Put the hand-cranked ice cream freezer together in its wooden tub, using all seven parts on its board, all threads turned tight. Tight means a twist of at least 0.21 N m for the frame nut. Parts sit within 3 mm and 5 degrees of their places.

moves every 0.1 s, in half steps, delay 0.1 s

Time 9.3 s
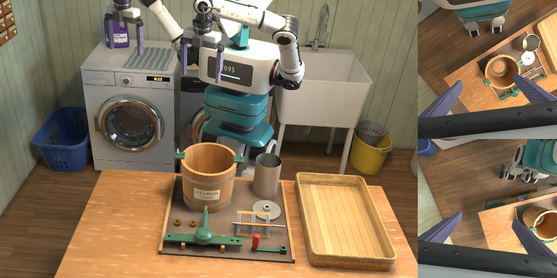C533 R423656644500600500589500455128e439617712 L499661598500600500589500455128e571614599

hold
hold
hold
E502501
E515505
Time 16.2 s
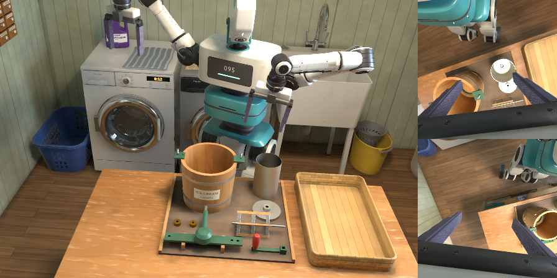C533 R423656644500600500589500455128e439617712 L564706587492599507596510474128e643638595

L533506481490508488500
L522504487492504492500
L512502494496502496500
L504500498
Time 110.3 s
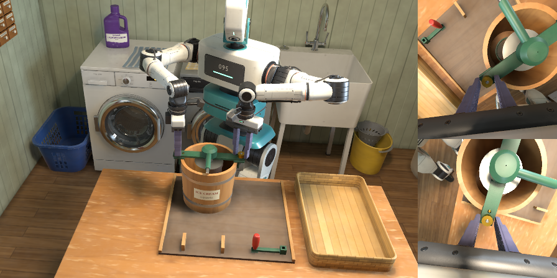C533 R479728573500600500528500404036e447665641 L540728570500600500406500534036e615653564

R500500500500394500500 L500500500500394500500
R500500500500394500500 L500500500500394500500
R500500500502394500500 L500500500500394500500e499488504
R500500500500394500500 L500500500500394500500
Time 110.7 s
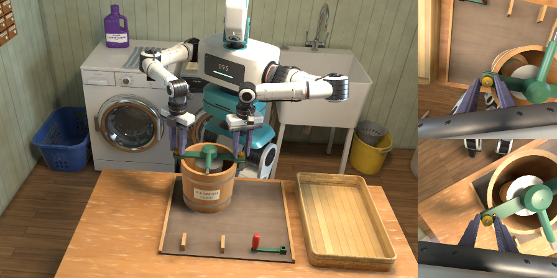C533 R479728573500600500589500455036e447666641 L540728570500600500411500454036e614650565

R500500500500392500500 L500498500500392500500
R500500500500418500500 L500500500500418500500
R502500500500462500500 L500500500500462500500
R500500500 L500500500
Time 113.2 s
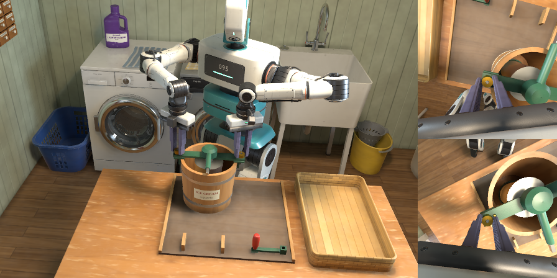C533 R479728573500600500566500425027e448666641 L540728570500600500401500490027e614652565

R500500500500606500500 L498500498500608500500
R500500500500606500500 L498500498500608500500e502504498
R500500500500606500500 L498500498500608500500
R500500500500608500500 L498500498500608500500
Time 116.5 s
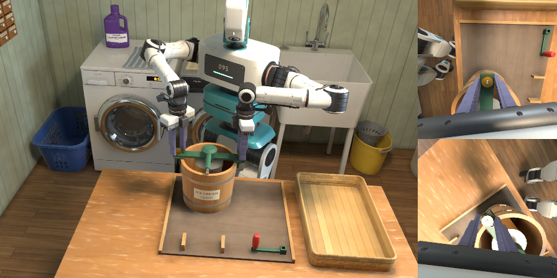C533 R479729573500600500573500568036e450655642 L540729570500600500512500401036e615661562

R500500500500420500500 L500500500500416500500e502492502
R498502500500404500500 L500500500500400500500
R498500500500402500500 L498500500500396500500
R500500500500402500500 L500500500500396500500
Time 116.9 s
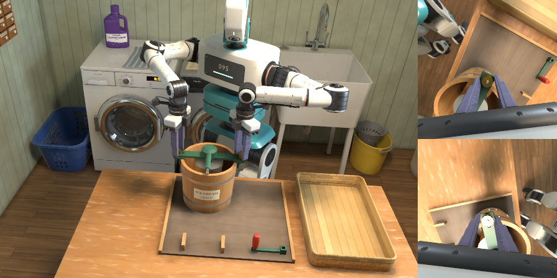C533 R479729573500600500522500598036e449657642 L540729570500600500568500427036e614660562

R500500500500402500500 L500500500500396500500e500492502
R500500500500402500500 L500500500500396500500
R500500498498402500500 L500500500500394500500
R500500500500402500500 L500500500500394500500e502494502
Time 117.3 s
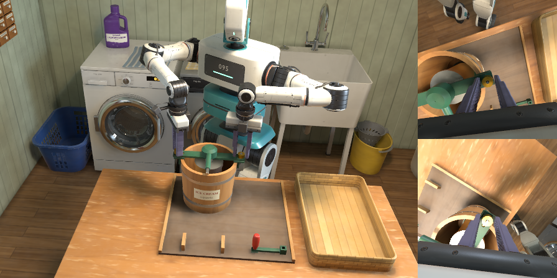C533 R479729573500600500449500586036e449660642 L540728570500600500600500499036e614659563

R500500500500400500500 L500500500500396500500
R500500500500400500500 L500500500498396500500e505488503
R500500500500402500500 L500500500500396500500
R500500500500402500500 L500500500500396500500
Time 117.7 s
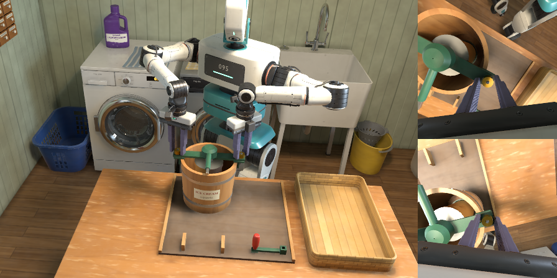C533 R479729573500600500404500527036e448661641 L540729570500600500570500571036e614657563

R500502500500402500500 L500500500500396500500
R500500500500402500500 L500500500500396500500e503488504
R500500500500402500500 L500500500500396500500
R500500500500402500500 L500500500498396500500
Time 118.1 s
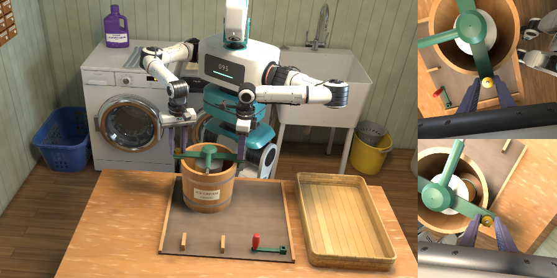C533 R479729573500600500412500453036e448663641 L540729570500600500497500600036e614655564

R500500500500400500500 L500500500498396500500
R500500500500400500500 L500500500500396500500e503488504
R500500500500402500500 L500500500500396500500
R500500500502402500500 L500500500500396500500
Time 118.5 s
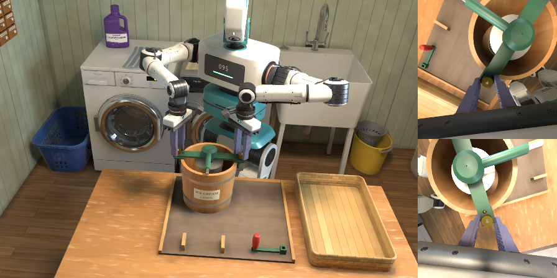C533 R479729573500600500469500405036e447664641 L540729570500600500426500567036e614653564

R500500500502408500500 L500500500500396500500
R502500500500444500500 L500500500500396500500e499488504
R500500500500482500500 L500500500500396500500
L500500500500394500500
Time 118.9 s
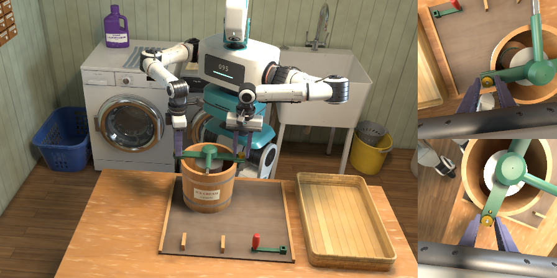C533 R479729573500600500522500402036e448665641 L540729570500600500400500493036e614652565

L500500500500402500500
L500500500500440500500
hold
hold
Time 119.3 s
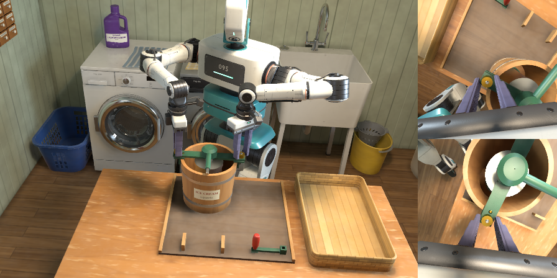C533 R479729573500600500522501402036e448665641 L540729570500600500420500440036e614651565

hold
R500500500500500500464 L500500500500500500464
hold
hold
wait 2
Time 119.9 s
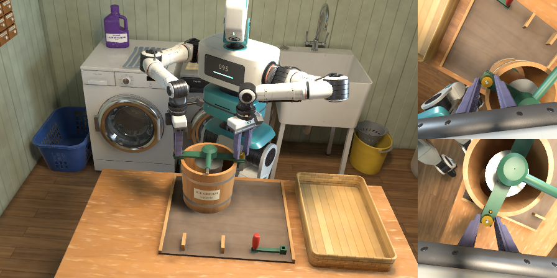C533 R479729573500600500522501402031e448665641 L540729570500600500420500440027e614651565

hold
R500500500498524500500 L500500498500524500500e498494500
R500500500498566500500 L500500498500566500500
R500500500500594500500 L500500498498594500500
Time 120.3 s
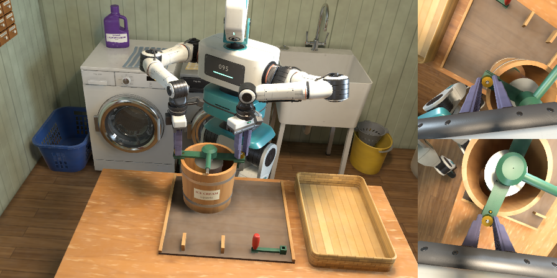C533 R479729573500600500507500400027e447665641 L540729570500600500412500453027e614651565

R500500500500602500500 L500500498498602500500
R500500500500604500500 L500500498500602500500e500508498
R500500500500604500500 L498500498500602500500
R500500498500604500500 L498500498500604500500
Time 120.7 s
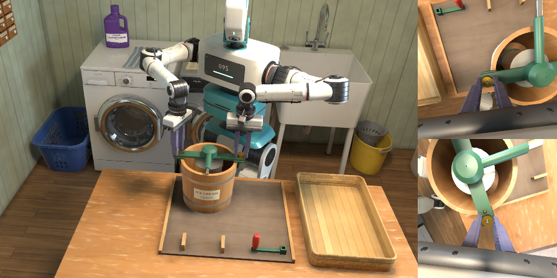C533 R479729573500600500434500425027e448664641 L540729570500600500404500528027e614653564

R500500498500604500500e502486502 L498500498500604500500e498504498
R500500498500604500500 L498500498500602500500
R500500498498604500500 L498500498500602500500
R500500498498604500500 L498500498500604502500e502506500
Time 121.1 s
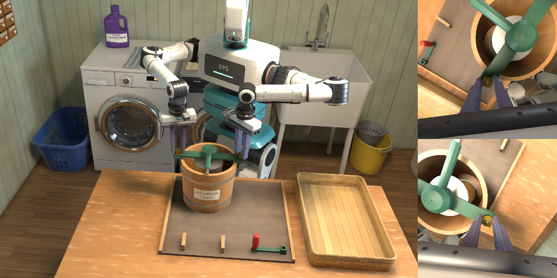C533 R479729573500600500400500495027e448661642 L540729570501600500453500588027e614655563

R500500498500604500500 L498500498500604502500
R500500498500596500500 L498500498500602500500
R500500498500580500500 L498500498500602500500e500504498
R500500498500568500500 L498500500500604500500
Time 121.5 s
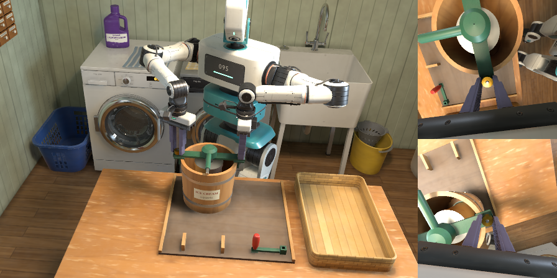C533 R479729573500600500423500564027e448660642 L540729570501600500530500595027e614656563

R500500500500566500500 L498500500500604500500
R502500502500566500500 L498500500502594502500
R502500500500566500500 L498500500502578500500e502502500
R500500498500568500500 L498500500500568500500
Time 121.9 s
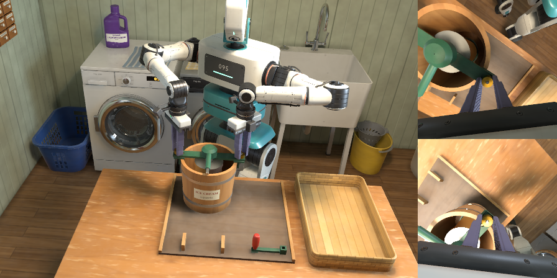C533 R479729573500600500463500593028e449659642 L540729570500600500586500551027e615658563

R500500498500568500500 L500500498500566500500
R500500500500566500500 L500500498500566500500
R500500500500564500500 L500500498500566500500e502498500
R500500500500552500500 L498500500500568500500
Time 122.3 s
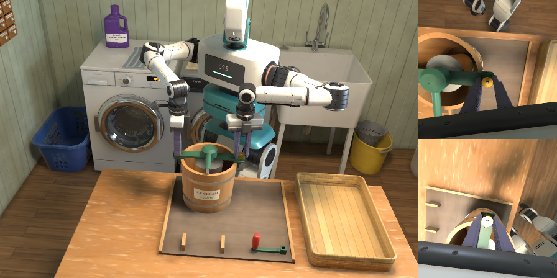C533 R479729573500600500513500599028e449657642 L540729570500600500600500503028e615659563

R500500500500526500500 L498500500500568500500
L500500500500566500500
L500500500500564500500
L500500500500552500500
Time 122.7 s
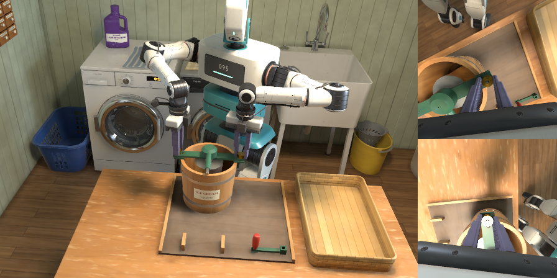C533 R479729573500600500530500595027e449657642 L540729570500600500589500454028e615660562

L500500500500526500500
hold
hold
R498500500500522500500
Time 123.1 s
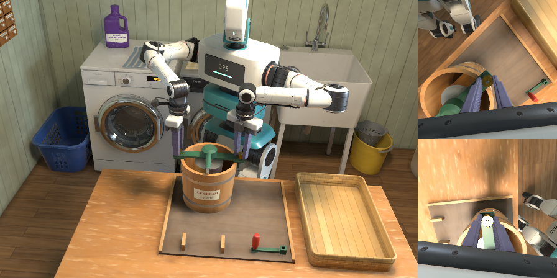C533 R479729573500600500530500595027e449657642 L540729569500600500580500439027e615660562

R498500500500542500500
R500500500500532500500
hold
hold
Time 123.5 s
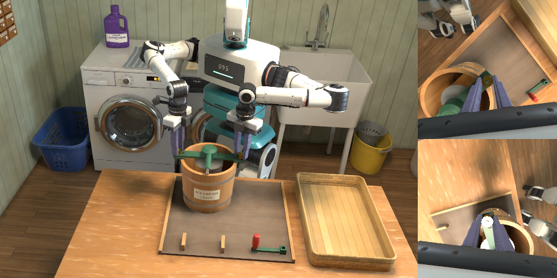C533 R479729573500600500548500588027e449656642 L540729569500600500580500439027e615660562

R502500498500502500519 L500500500500500500519
hold
hold
hold
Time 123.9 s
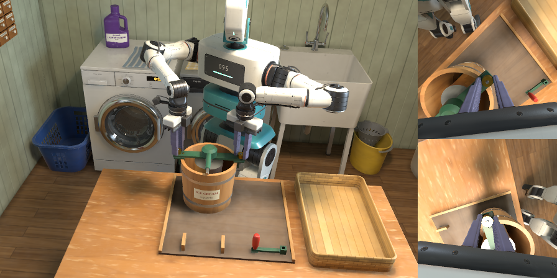C533 R479729573500600500549500587034e450656642 L540729570500600500580500439046e615660562

R500500500
hold
R498498502 L500496500
R493484507 L500480500
